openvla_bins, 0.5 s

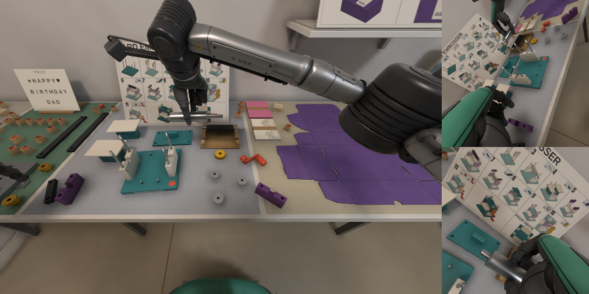R -89 -85 416, -1 77 63, -4 -63 77, 19, tips 15 30 124, 23 64 126, 6 64 125, -10 42 56, -22 42 51. L -402 83 245, 0 69 72, -60 58 -55, 57, tips 15 2 124, 14 -96 125, 6 -44 74, -10 -40 66, -22 -39 60. Base. Head 0 32. Camera 386, 0 -69 -72

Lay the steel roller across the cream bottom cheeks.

58 157 85 106 124 120 12 128 128 128 128 128 128 128 128 128 128 128 128 128 128 128 128 128 128 128 128 128 154 128 128 128 128 128 128 128 128 128 128 128 128 128 128 128 128 128 128 128 128
